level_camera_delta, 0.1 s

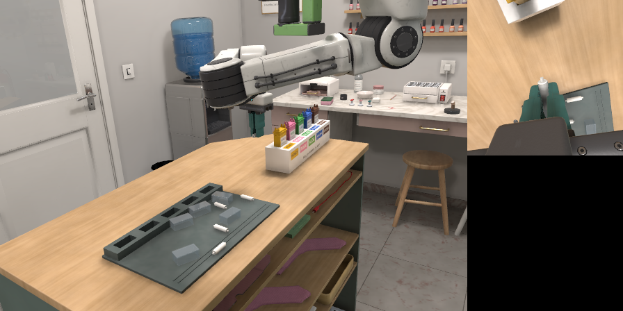R 52 361 1165, 0 100 0, 74 0 -67, 10. Base. Camera 531, -2 35 94, 100 6 0

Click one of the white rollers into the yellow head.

R533487543501493500490 B500500500
